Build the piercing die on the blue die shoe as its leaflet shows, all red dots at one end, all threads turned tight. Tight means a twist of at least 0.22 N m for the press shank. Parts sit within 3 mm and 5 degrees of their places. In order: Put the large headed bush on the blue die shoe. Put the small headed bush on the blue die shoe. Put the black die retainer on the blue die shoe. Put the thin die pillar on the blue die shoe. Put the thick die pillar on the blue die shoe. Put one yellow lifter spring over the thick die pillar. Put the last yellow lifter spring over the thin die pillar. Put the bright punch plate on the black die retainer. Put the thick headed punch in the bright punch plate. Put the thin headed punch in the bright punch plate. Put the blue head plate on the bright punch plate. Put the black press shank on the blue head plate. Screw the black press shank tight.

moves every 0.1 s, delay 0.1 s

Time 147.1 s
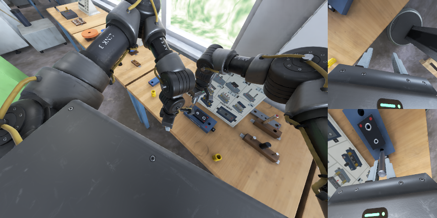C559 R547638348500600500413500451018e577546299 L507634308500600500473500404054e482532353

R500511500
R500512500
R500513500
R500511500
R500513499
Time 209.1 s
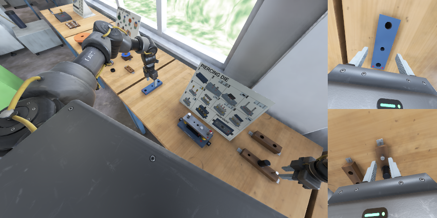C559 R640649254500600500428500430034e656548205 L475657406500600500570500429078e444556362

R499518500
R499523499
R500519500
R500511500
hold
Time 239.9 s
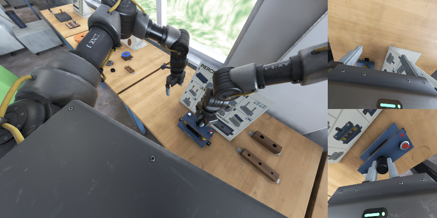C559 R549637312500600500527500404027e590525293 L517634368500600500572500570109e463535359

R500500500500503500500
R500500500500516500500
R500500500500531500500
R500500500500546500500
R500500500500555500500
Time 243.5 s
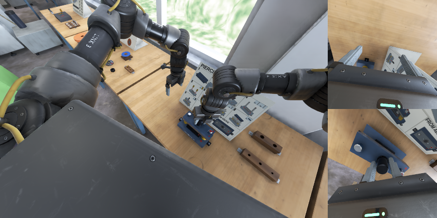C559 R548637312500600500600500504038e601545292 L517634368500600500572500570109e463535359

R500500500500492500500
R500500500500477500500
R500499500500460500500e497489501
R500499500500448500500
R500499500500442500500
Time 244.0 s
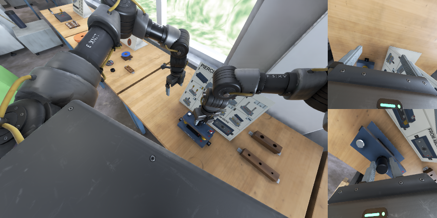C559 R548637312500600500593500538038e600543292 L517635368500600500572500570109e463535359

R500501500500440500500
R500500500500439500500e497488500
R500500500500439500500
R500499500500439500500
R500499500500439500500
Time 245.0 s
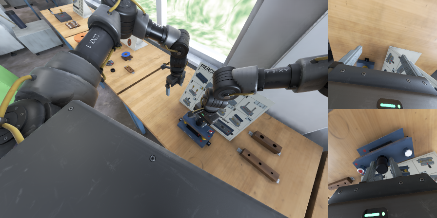C559 R549637312500600500428500570038e595533293 L517634368500600500572500570109e463535359

R500500500500440500500
R500500500500439500500
R500500500500439500500
R500500500500439500500e491487500
R500499500500439500500
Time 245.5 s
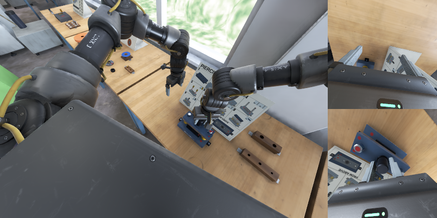C559 R549637312500600500402500478038e591527293 L517635368500600500572500570109e464536359

R500499499500440500500
R500499499500439500500e498498500
R500500499500438501500
R500500500500439501500e500502500
R500500500500443500500e501501500
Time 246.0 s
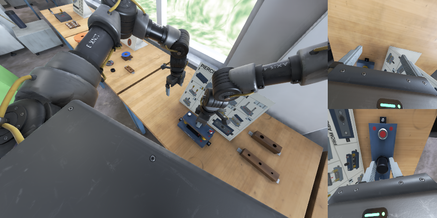C559 R549637312500600500465500406038e589524293 L517634368500600500572500570109e464535359

R500500500500449500500
R500500500500462500500
R500500500500479500500
hold
hold
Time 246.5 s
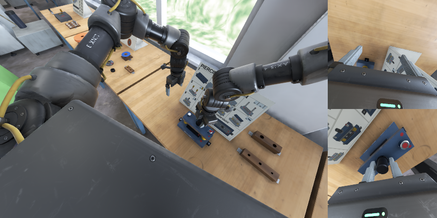C559 R549637312500600500527500404038e589524293 L517634368500600500572500570109e464535359

R500500500500501500479
hold
hold
hold
hold
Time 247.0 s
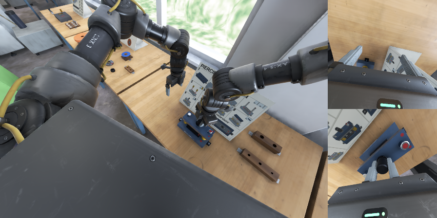C559 R548637312500600500527500404028e589524293 L517634368500600500572500570109e463535359

hold
R500500500500508500500
R500500500500523500500
R500500500500539500500
R500500500500551500500
R500500500500558500500
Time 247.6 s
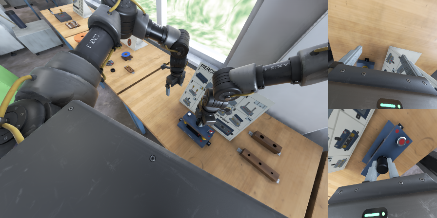C559 R548637312500600500493500400028e591527293 L517634368500600500572500570109e463535359

R501500499500561500500e509509499
R501500499500561500500
R501500499500561500500
R501500499500561500500
R501500499500561500500
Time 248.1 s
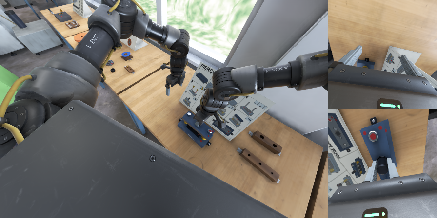C559 R548637312500600500413500451027e595532293 L517634368500600500572500570109e464535359

R502500500500561500500e507510499
R502500500500560500500
R502500500500561500500
R502500499500562500500
R502500500500562500500e505510499
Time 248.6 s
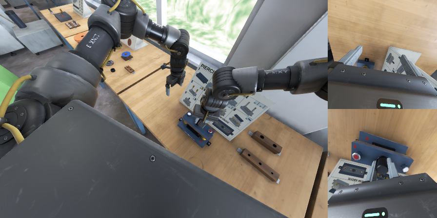C559 R548637312500600500411500546027e598538293 L517634368500600500572500570109e464535359

R502500499500561500500
R502500499500561500500
R502500499500561500500
R503500499500561500500e504508499
R503500499500561500500e502497499
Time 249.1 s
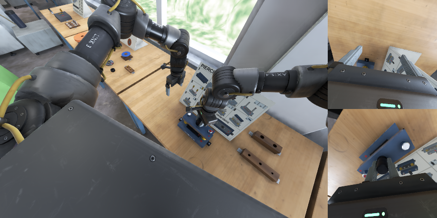C559 R548637312500600500491500600027e600543292 L517634368500600500572500570109e464535359

R503500499500561500500
R502500499500561500500e503502499
R502500498500561500500e500498500
R502500498500561500500e500495500
R502500498500557500500
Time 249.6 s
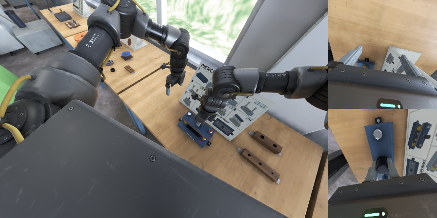C559 R548638313500600500579500562027e599542292 L517635368500600500572500570109e464535359

R502500498500551500500
R502500498500538500500
R502500498500520500500
hold
hold
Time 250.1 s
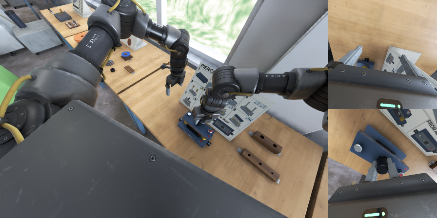C559 R548637313500600500600500504027e600544292 L517634368500600500572500570109e464535359

hold
R502500498500499500511
hold
hold
hold
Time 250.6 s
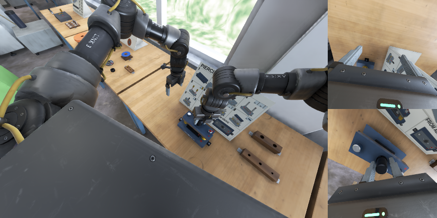C559 R549637312500600500600500504038e600545292 L517634368500600500572500570109e463535359

R499499500500492500500
R499499500500477500500e497492501
R499500500500461500500
R500500500500449500500
R500500499500443500500
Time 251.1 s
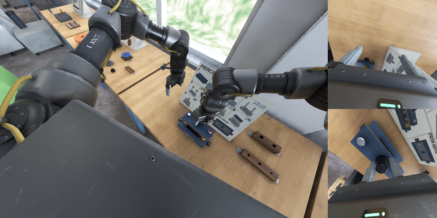C559 R548638312500600500589500545038e599543292 L517635368500600500572500570109e464536359

R501499500500440500500e497487500
R500500500500439500500
R500500500500439500500
R499499499500440500500
R500500500500440500500e494488501
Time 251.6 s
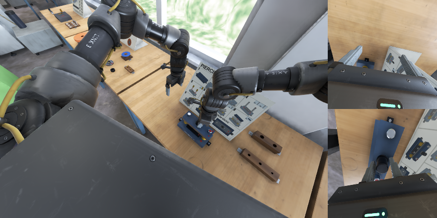C559 R549637312500600500512500599038e598537293 L517634368500600500572500570109e464535359

R500500500500439500500
R501500500500440500500
R500500500500440500500e495487500
R500500500500439500500
R500499500500440500500
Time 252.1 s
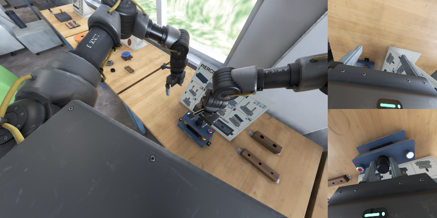C559 R549637312500600500423500564038e594531293 L517635368500600500572500570109e463535359

R500499499500440500500e493488500
R500499500500440500500
R500500500500439500500
R500500500500440500500e491488500
R500500499500440500500
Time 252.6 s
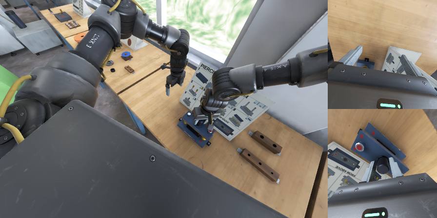C559 R549637312500600500404500472038e590526293 L517634368500600500572500570109e463535359

R500500499500439500500e498496500
R499500500500440501500
R500500500500440500500e501501500
R501500500500439500500e500501500
R500500500500440500500
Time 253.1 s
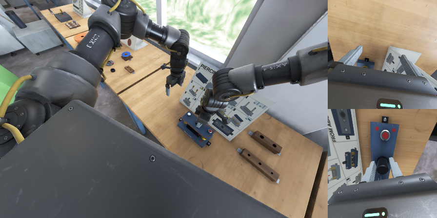C559 R548637312500600500471500404038e589525293 L516635368500600500572500570109e463535359

R500500500500440500500e501501500
R500500500500440500500
R500500499500440500500
R500499500500443500500
R500499500500450500500
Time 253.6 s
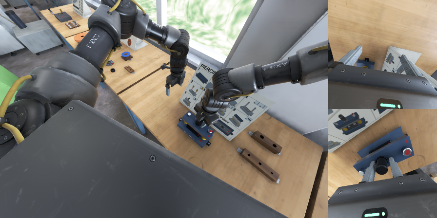C559 R548638312500600500563500422038e588523293 L517635368500600500572500570109e463535359

R500499500500463500500
R500500499500480500500
R499500500500493500500
R500500500
R501500500500500500479
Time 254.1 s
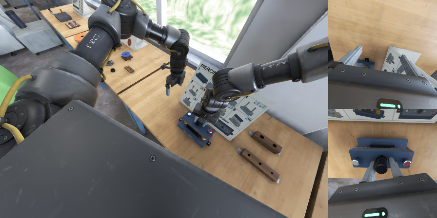C559 R548637312500600500585500448038e586522293 L517635368500600500572500570109e463535359

hold
R500500500
hold
hold
hold
R501500499500509500500
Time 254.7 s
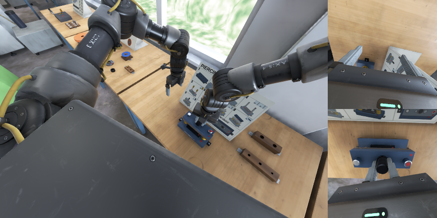C559 R548637312500600500585500448027e586522293 L517635368500600500572500570109e464535359

R501500499500524500500
R501500499500540500500
R501500499500551500500
R501500499500558500500
R501500499500561500500
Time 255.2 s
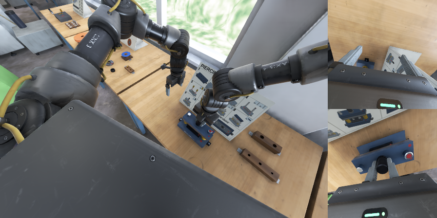C559 R548637312500600500547500412027e590525293 L517635368500600500572500570109e464535359

R501500499500561500500
R501500499500561500500
R501500499500561500500e509509499
R501500499500561500500
R501500499500561500500
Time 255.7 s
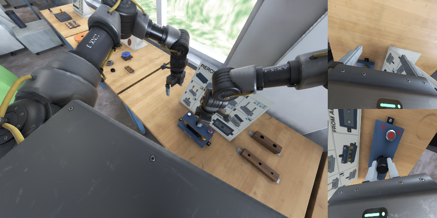C559 R548637312500600500452500413027e594531293 L517635368500600500572500570109e464535359

R501500499500561500500
R501500499500561500500
R501500499500561500500e507510499
R501500499500561500500
R501500499500561500500
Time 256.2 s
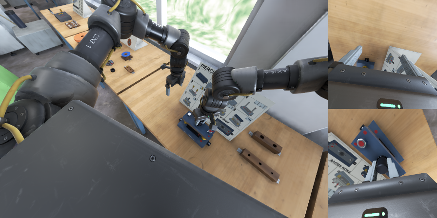C559 R548637312500600500400500494027e597536293 L517634368500600500572500570109e464535359

R501500499500561500500
R501500499500561500500e505509499
R501500499500561500500
R501500499500560500500
R501500499500561500500
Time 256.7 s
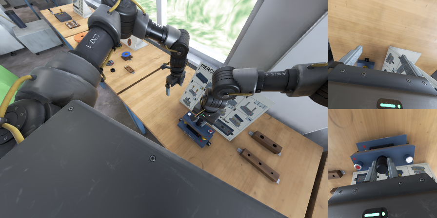C559 R548638312500600500440500580027e599542292 L517634368500600500572500570109e464535359

R501500499500561500500e504505499
R501500499500561500500e499498500
R501500499500561500500
R501500499500558500500e503503499
R501500499500553500500e499496500
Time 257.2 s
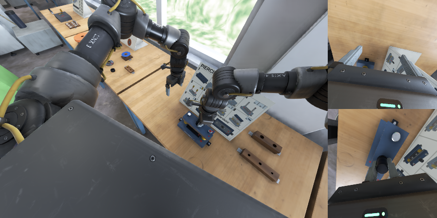C559 R549638312500600500534500594027e600544292 L517634368500600500572500570109e464535359

R500500500500538500500
R500500500500521500500
hold
hold
hold
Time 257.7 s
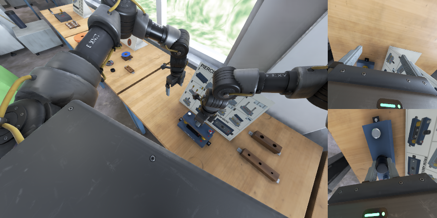C559 R549637312500600500570500571028e600542292 L517634368500600500572500570109e464535359

R500500500500501500513
hold
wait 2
R500500500
hold
hold
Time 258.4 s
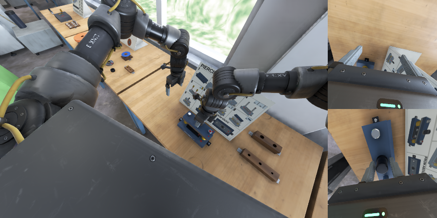C559 R549638312500600500571500571041e600542292 L517634368500600500572500570109e463535359

R500493500
R500484500
R502473499e503476496
R506466497500500500540e505470493
R517465492500500500540e515458485
R530469487500500500540e525462478
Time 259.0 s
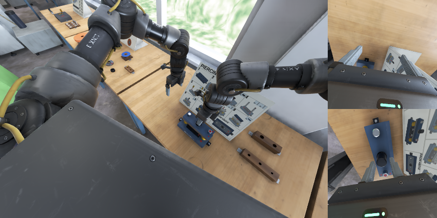C559 R550628312500600500571500571041e602532289 L517635368500600500572500570109e464536359

R543475482500500500540e536471471
R548481480500500500540e541484468
R551485478499500500540e543487464
R551487478e541489462
R550487478e538490460
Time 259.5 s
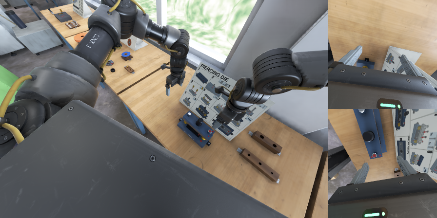C559 R570617303500600500571500571090e620522274 L516634368500600500572500570109e463535359

R548487479e536491458
R541489482
R531492487500500500500
R517496493
R507498498
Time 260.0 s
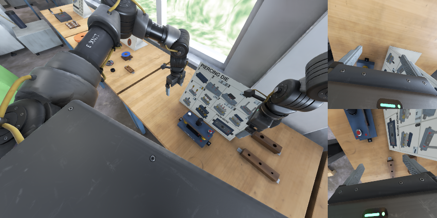C559 R590612295500600500571500571109e633519259 L516634368500600500572500570109e463535359

hold
hold
hold
R500500499
hold
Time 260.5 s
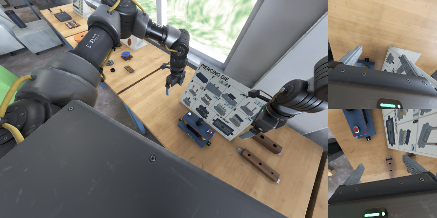C559 R591612295500600500571500571109e634519258 L517634368500600500572500570109e463535359

hold
hold
hold
hold
hold
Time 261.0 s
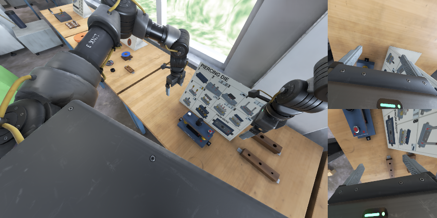C559 R591612295500600500571500571109e634519258 L517634368500600500572500570109e463535359

hold
hold
hold
hold
hold
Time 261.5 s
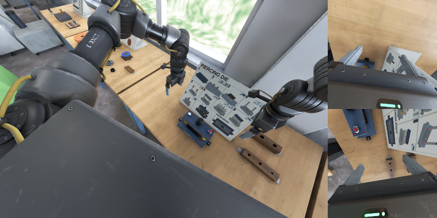C559 R591612295500600500571500571109e634519258 L517634368500600500572500570109e463535359

done
